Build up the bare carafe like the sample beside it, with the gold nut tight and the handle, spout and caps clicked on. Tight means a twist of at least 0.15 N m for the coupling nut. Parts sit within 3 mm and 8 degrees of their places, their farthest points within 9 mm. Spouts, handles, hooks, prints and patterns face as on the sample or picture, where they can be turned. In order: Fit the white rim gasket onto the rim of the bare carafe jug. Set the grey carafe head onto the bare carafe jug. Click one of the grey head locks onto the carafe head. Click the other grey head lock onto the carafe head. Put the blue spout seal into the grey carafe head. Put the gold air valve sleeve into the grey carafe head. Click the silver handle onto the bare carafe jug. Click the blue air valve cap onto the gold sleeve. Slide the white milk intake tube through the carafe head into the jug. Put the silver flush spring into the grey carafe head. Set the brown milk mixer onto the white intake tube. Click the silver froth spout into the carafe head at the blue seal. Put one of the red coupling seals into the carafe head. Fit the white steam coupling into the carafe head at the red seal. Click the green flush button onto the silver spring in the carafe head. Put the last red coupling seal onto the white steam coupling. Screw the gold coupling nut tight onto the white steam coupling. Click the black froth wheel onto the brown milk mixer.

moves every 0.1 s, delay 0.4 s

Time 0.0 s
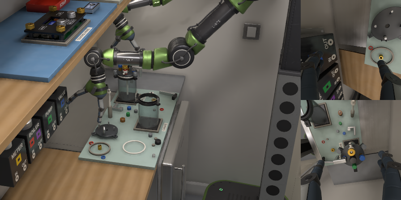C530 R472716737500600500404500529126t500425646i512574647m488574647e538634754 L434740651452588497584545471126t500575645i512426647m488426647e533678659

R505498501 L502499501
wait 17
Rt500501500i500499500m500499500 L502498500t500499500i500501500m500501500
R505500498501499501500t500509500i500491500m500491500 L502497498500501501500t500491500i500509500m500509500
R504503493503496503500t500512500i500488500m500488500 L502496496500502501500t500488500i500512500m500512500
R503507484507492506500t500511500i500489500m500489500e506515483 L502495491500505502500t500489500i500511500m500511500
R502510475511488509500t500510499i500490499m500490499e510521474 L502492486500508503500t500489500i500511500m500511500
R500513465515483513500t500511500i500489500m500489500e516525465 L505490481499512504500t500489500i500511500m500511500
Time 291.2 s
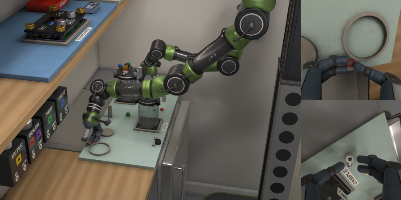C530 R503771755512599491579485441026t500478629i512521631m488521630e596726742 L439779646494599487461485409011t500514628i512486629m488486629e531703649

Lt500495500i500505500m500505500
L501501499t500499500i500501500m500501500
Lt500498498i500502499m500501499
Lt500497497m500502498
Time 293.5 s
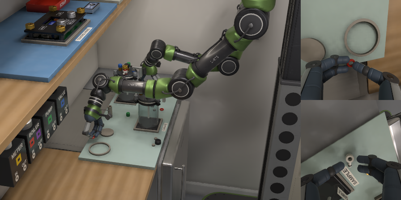C530 R503771755512599491579485441026t500478629i512521631m488521630e596726742 L442770647493599487455485412006t500512629i512489631m488488630e535707648

L542460518501525499500
L542460517501525499500
L542460518501525499500
L542460517500525499500
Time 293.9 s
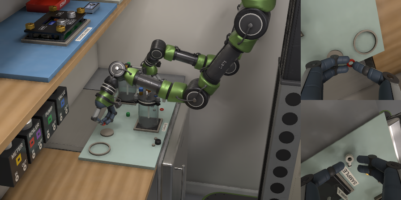C530 R503771755512599491579485441026t500478629i512521631m488521630e596726742 L454757653491599490434487426006t500512629i512489631m488488630e550717646

L541462518500525500500
L541464518500525500500
L542468519500525500500
L542470519500524501500
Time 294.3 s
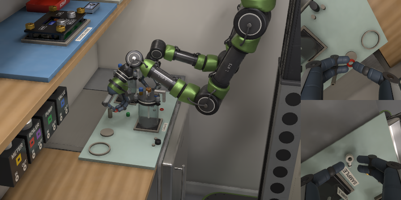C530 R503771755512599491579485441026t500478629i512521631m488521630e596726742 L467744659490599494416488447006t500512629i512489631m488488630e562722644

L541475519500524501500
L540479519500523501500
L536483517500521501500
L531488515500519501500
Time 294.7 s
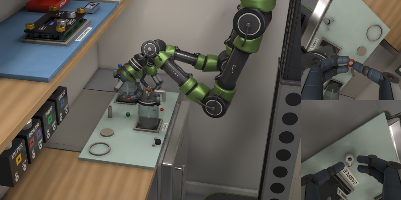C530 R503771755512599491579485441026t500478629i512521631m488521630e596726742 L480732665488599497404488473006t500512629i512489631m488488630e570725643

L524493511500514501500
L518497508500510501500
L511503505500506500500
L506507502
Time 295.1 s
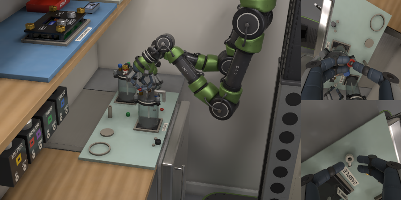C530 R503771755512599491579485441026t500478629i512521631m488521630e596726742 L493725671486599500401486498006t500512629i512489631m488488630e577727641

L502508501t500497498m500501500
L501506500
hold
hold
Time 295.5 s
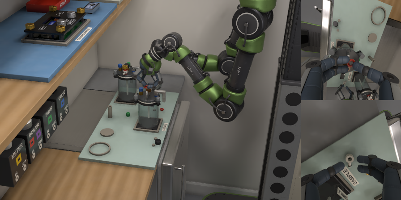C530 R503771755512599491579485441026t500478629i512521631m488521630e596726742 L498725674485599501402485509006t500512629i512489631m488488630e581728639

hold
L501500500
hold
hold
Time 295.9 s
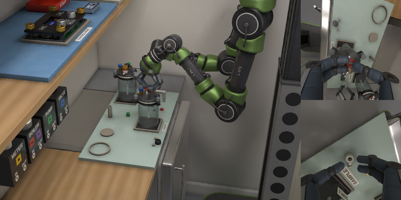C530 R503771755512599491579485441026t500478629i512521631m488521630e596726742 L498727674485599501402485510006t500512628i512489631m488488631e583728639

hold
L501501499t500496498i500503498m500503499
L501503499i500504498
L501506499
L501507500m500504498
L501507500
L501507500
L501507500
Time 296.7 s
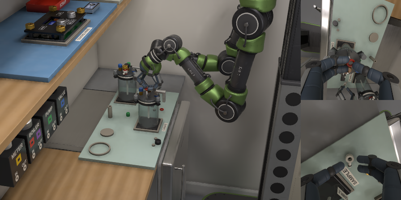C530 R503771755512599491579485441026t500478629i512521631m488521630e596726742 L498728674485599501402485510006t500512628i512489631m488488631e583728638

L501507500
L501507500501500500500
hold
R500500500
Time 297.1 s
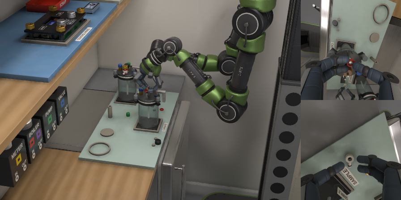C530 R503771755512599491579485441026t500478629i512521631m488521630e596726742 L498730674485599501402485510006t500512628i512489631m488488631e584728638

hold
hold
R500507500500499500500
R500515500500498500500
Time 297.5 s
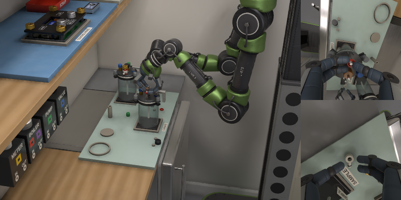C530 R503771755512599491579485441026t500478629i512521631m488521630e595726742 L498732674485599502402485510006t500512628i512489630m488488630e586728637

R500520500
R500520500
R501514499
R501507499
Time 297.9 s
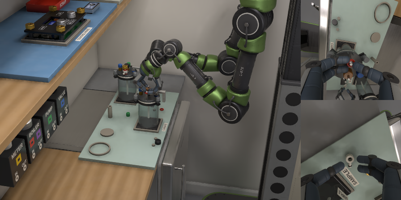C530 R503772755512599491579485441026t500478629i512521631m488521630e595726742 L498732674485599502402485510006t500512628i512489630m488488630e586728637

hold
hold
Rt500504500i500495499m500495500 Lt500497498i500502499m500502499
Rt500504501i500495500 Lt500499500i500501500m500501500
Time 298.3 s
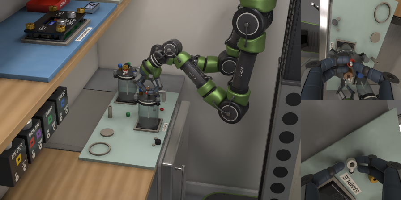C530 R503778755512599491580485442026t500478629i512521631m488521630e596726742 L498732674485599502402485510006t500512628i512489630m488488630e586728637

Rt500504501i500495500 Lt500502500i500498500m500498500
Rt500504501i500495500m500495500 Lt500503500i500497500m500497500
Rt500505500i500495500m500495500
Rt500500501i500495500m500495500
Rt500501499i500499499m500500499
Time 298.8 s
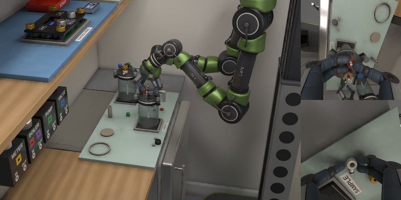C530 R503778755512599491580485442020t500480629i512518631m488518630e596726742 L498732674485599502402485510006t500512628i512489630m488488630e586728637

Rt500503498i500498498m500499498
Rt500505497m500498498
Ri500497498
R501500500
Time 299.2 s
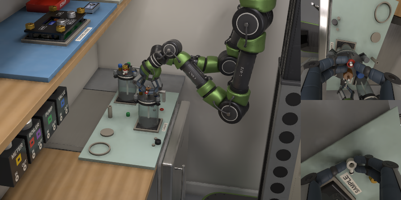C530 R503778755512599491580485442014t500483630i512514631m488514631e596726742 L498732675485599502402485510012t500515628i512486630m488486630e586728637

Rt500503499 L501497499i500499500
L501496499t500501501
hold
L501494500
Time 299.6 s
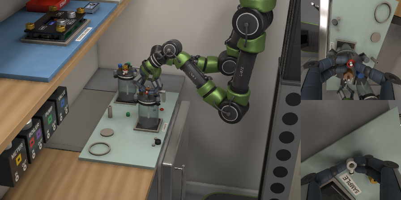C530 R503778755512599491580485442014t500484628i512514630m488515630e596727742 L498732675485599502402485510012t500515628i512486630m488485630e586728637

L501489500500499501500
L500484499501494502500
L498483496504485504500
R501495500 L496486493507474507500
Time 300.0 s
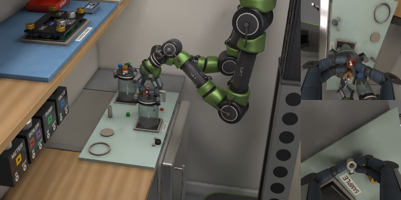C530 R503778755512599491580485442014t500484629i512514630m488515630e596727742 L498731674485599502402485510013t500515629i512485631m488485630e585728637

R501487499 L494490490510465509500
R505476493500498501500 L492493488513459511500
R511466483500497501500 L491496487515457512500
R517460471500494501500 L491499485516456512500
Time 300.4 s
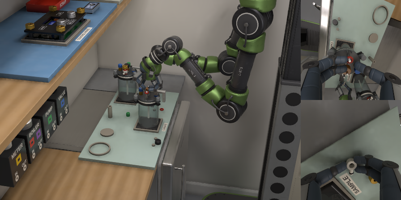C530 R503778755512599491580485442014t500484629i512514630m488515630e596727742 L498727674483599502401483504013t500516629i512485631m488485630e584728638

R522457460500493501500 L491501485518456512500
R523457452500491501500 L491503484519457512500
R521457447500491501500 L490504484521458512500
R516457445499490501500 L490505483522458512500
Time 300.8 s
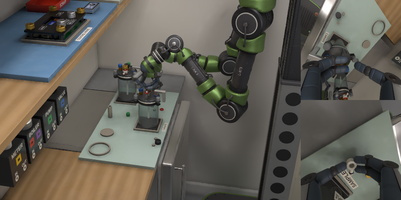C530 R504772753512599491581486443014t500484629i512514630m488514630e597727742 L495725671471596506411476461013t500516629i512485631m488485630e585728638

R510456444499490500500 L489506483524459511500
R502455444499490500500 L489508482526460511500
R496455444500490499500 L489508482527461511500
R490456444500489499500 L490510481528462510500
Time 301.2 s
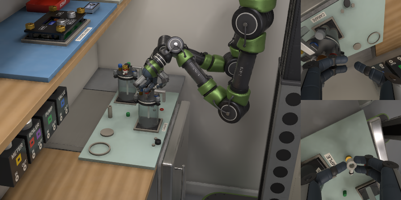C530 R511758739511599493586487451014t500484629i512514630m488514630e602728740 L491726666456589507444479420013t500516629i512485631m488485630e586728637

R485458443500489499500 L490510480529463510500
R481461443500489499500 L491510479531464509500
R479464442500489499500 L491510478532465509500
R478468440500489499500 L491510478533466508500
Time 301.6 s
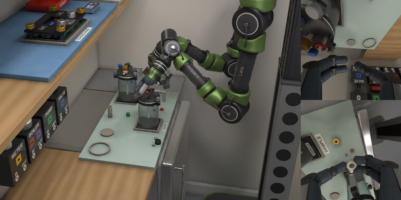C530 R512744721511599494591488460014t500484629i512514630m488514630e597727736 L487728660441580508487500401013t500516629i512485631m488485630e586728637

R478473439500489499500 L491511478534466507500
R480479441500489499500 L492510477535467506500
R484485447500490499500 L493510477535468504500
R489492456499492500500 L494509477536468503500
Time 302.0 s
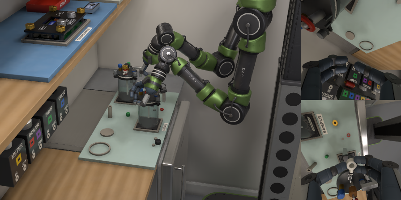C530 R508733705512599496595487470014t500484629i512514630m488514630e583722727 L484731655431572507520529406013t500516629i512485631m488485630e587728635

R493498467499494500500 L494508477536469501500
R497504479499496500500 L495506477536469500500
R499508489 L496505477536469498500
R501509496 L497503477536469497500
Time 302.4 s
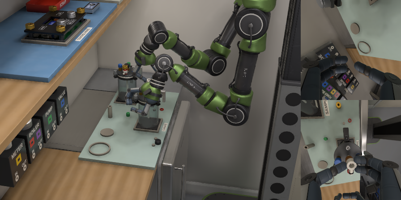C530 R500724684515599499598485484014t500484629i512514630m488514630e572714716 L480735646422563505549566443013t500516629i512485631m488485630e589728634

R501507500 L498501477536469495500
R501505501 L499499478535469493500
L500497478535468491500
L501496479534468490500
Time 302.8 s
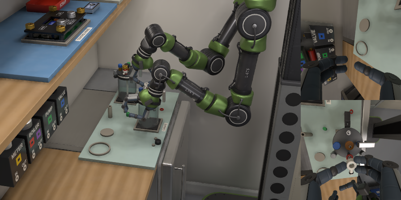C530 R498724674515599499598485489014t500484629i512514630m488514630e570711712 L478737639420560502560580492013t500516629i512485631m488485630e589728633

L502494480533467489500
L503492481531466488500
L504490481530465486500
L504488482529464485500
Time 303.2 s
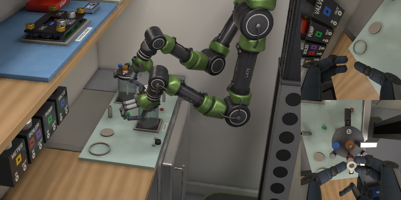C530 R498727674515599499598485490014t500484629i512514630m488514630e570712712 L477738631424565500558568544013t500516629i512485631m488485630e586728632

L504487483527463484500
L505486484525462483500
L506485485523461483500
L507484485521460482500
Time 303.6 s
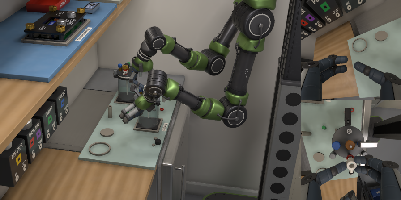C530 R498727674515599499598485490014t500484629i512514630m488514630e570712713 L478736624434575498541538583013t500516629i512485631m488485630e582728630

L507482486520459482500
L507482487518459481500
L507481487515458481500
L507481488512458480500
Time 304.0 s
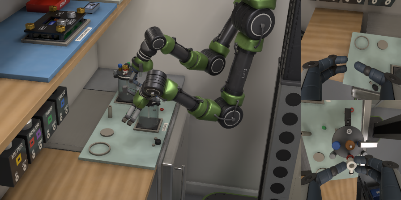C530 R498727674515599499598485490014t500484629i512514630m488514630e570712713 L479732618450587497505506600013t500516629i512485631m488485630e577727627

L507480489510459480500
L506482491508462482500
L506484493505467484500
L505489495503475488500
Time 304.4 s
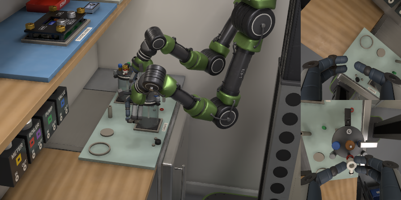C530 R498727674515599499598485490014t500484629i512514630m488514630e570712713 L482727613470596498460490591013t500516629i512485631m488485630e571726624

L504494497501484492500
L503498499501491495500
L502500500500495498500
hold
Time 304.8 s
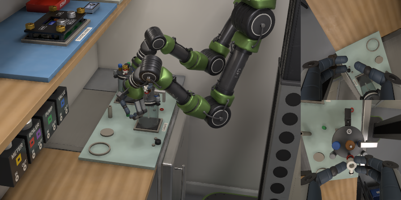C530 R498727674515599499598485490014t500484629i512514630m488514630e570712713 L484722610492600500424494564013t500516629i512485631m488485630e564723622

hold
L502499501
L502499501500500500500
hold
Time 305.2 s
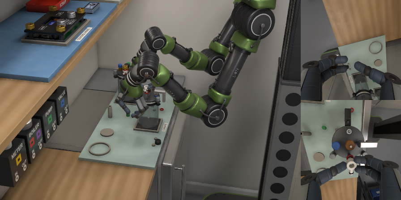C530 R498727674515599499598485490014t500484629i512514630m488514630e571712713 L485720609500600501415499552013t500516629i512485631m488485630e561722621

hold
hold
hold
R502500502 L501499502
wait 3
R501499501
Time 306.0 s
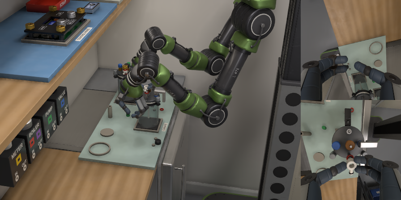C530 R498727674515599499598485490014t500484629i512514630m488514630e571712713 L485721609500600500414499551013t500516629i512485631m488485630e561722621

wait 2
R501500501t500505498i500495498m500495498
R502502501501501500500t500507497i500494497m500494497
R502505501
R502507501i500494497
R502507501t500507497
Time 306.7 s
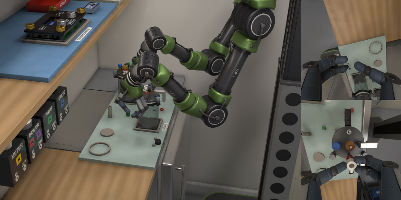C530 R498727674515599499598485490014t500484629i512514630m488514630e571712713 L485721609500600500414499551013t500516629i512485631m488485630e561722621

R501507501m500494497
R501507501
R501507501
R501507501
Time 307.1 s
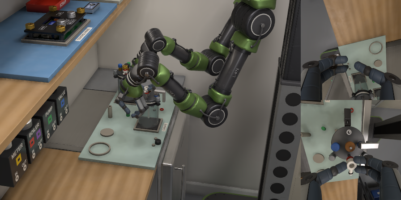C530 R498729675515599499598485489012t500485629i512513630m488514630e571713713 L485721609500600500414499551013t500516629i512485631m488485630e561722621

R502508501
R502509501
R502510501
R502510501
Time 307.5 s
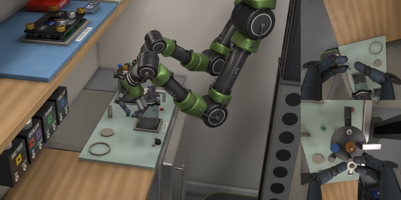C530 R498730675515599499598485489012t500485628i512513630m488514630e572713713 L485721609500600500414499551013t500516629i512485631m488485630e561722621

R502510501
R502510501
R502509501
hold
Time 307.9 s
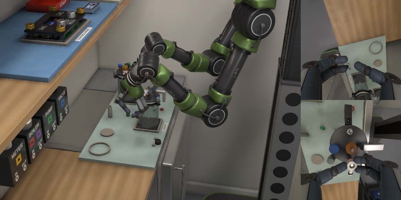C530 R498733675515599499598485489012t500485628i512513630m488514630e573714714 L485721609500600500414499551013t500516629i512485631m488485630e561722621

hold
R501502501
hold
hold
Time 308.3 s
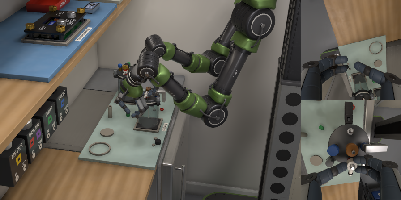C530 R498735675515599499598485489012t500485628i512513630m488514630e573714714 L485721609500600500414499551013t500516629i512485631m488485630e561722621

hold
hold
R501501501500498501500i500494497m500492496
R501501501500493501500
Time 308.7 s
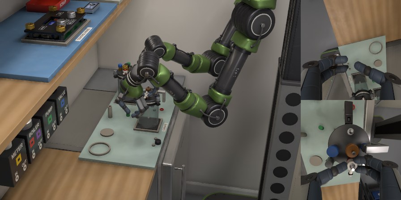C530 R498736675515599499598485489012t500485628i512513630m488515630e574715714 L485721609500600500414499551013t500516629i512485631m488485630e561722621

R501502500500491500500m500491496
R501503501
hold
R502503501
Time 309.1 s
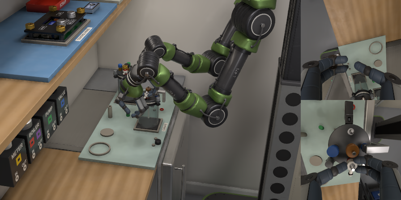C530 R498736675515599499598485490012t500485628i512513630m488515630e574715714 L485721609500600500414499551013t500516629i512485631m488485630e561722621

hold
hold
Rm500492496
R501500501t500503499i500497499m500496498
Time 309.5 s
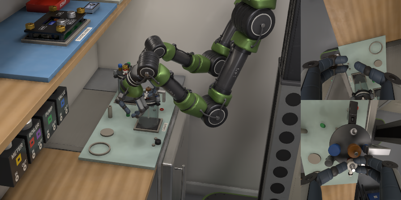C530 R498736675515599500599485496011t500485628i512513630m488515630e574715715 L485721609500600500414499551013t500516629i512485631m488485630e561722621

R501498501t500499500i500501500m500500501
Rt500498500i500502500m500502500
R502497501t500497500i500503500m500503500
R502491501t500497500i500503500m500504500
R502482501i500503500
